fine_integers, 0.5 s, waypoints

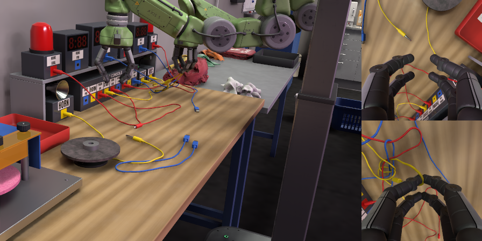R 409 -100 130, 0 0 -100, -98 20 0, 0, tips 19 -3 147, 18 6 147, -18 4 147, -18 -5 147. L 438 399 180, 1 0 -100, 87 50 0, 27, tips 19 22 147, 18 -21 146, -18 -21 146, -18 21 146. Base. Camera -148 1423 461, 32 -89 -32, -93 -37 9
40878,-9972,12998,19828,-24352,-19,0,1878,-340,14689,1842,622,14730,-1842,419,14749,-1842,-530,14726,43769,39906,18026,15720,27146,39,2698,1882,2171,14659,1842,-2126,14648,-1842,-2125,14633,-1842,2128,14637,0,0,0

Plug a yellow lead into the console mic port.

40596,-11514,9346,24119,-20071,-20,0,1854,1990,13282,1842,-2854,12438,-1842,-3071,12393,-1842,2866,12471,43796,39909,17999,15718,27152,33,2734,1882,2185,14634,1842,-2202,14677,-1842,-2144,14643,-1842,2146,14642,22,2,2
